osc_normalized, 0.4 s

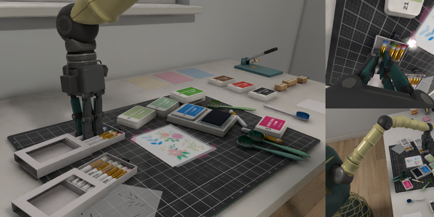R 863 -448 30, -11 12 -99, -80 58 15, 11. Camera 678 155 343, 3 -92 -38, -100 -6 6

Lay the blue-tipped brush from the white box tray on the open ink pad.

[0.002, 0.005, 0.016, -0.060, 0.050, 0.001, 0.99]
